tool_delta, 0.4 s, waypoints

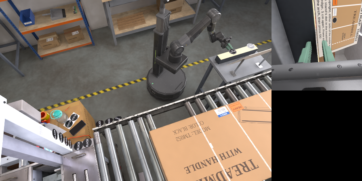R 924 1328 1256, 31 0 -95, 0 -100 0, 25. Base. Camera 2158, -5 86 51, 100 6 0

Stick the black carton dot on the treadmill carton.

R500500500500500500475 B500500500
